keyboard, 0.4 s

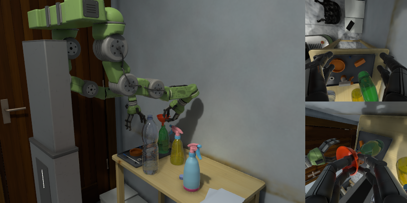R 91 436 1449, -53 76 38, 62 65 -44, 0, tips 18 -6 147, 18 9 147, -18 8 146, -18 -8 146. L -118 520 1570, 11 99 9, 75 -14 64, 115, tips 19 66 147, 18 -65 147, -18 -65 147, -18 65 147. Base. Camera 681, 0 22 98, 100 1 0

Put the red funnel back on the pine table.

R> d23 r31 s17 k5 e5 l3
